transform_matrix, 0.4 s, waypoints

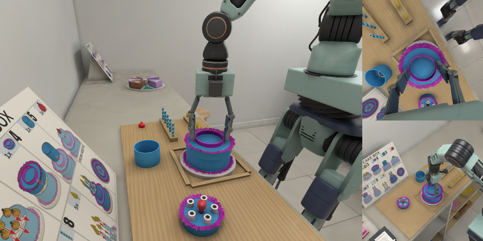R 460 25 105, 0 0 -100, -94 34 0, 83. Base. Camera 708 508 383, -29 -87 -40, -95 31 2
matrix: -0.340 -0.941 -0.003 0.460 -0.941 0.340 0.002 0.025 0.000 0.003 -1.000 0.105; gripper: 0.083
base: 0.000 0.000 0.000

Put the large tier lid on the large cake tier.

matrix: -0.339 -0.941 -0.002 0.460 -0.941 0.339 0.002 0.025 -0.001 0.002 -1.000 0.096; gripper: 0.079
